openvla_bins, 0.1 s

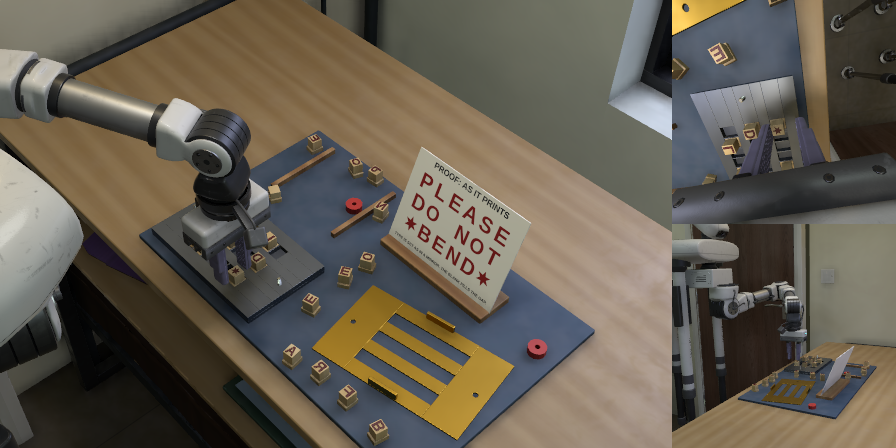R -141 58 1296, 0 70 72, -70 51 -49, 30. Base. Camera 1036, 0 -70 -72

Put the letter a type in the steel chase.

140 140 117 129 126 126 69 128 128 128
